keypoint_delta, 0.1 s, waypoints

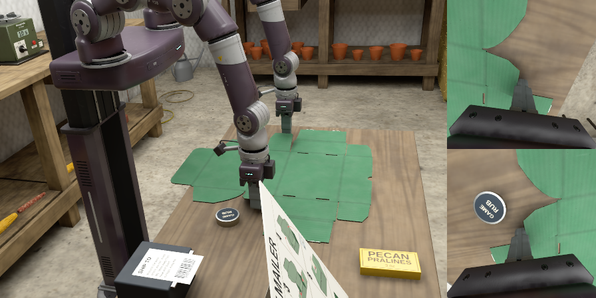R 30 612 919, 0 100 0, 30 0 95, 0. L 150 611 1302, -1 100 0, 29 0 96, 0. Base. Camera 640, -4 45 89, 100 8 0

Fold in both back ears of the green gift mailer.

R502485508501500501501500501 L497485491502500499501500499 B500500500
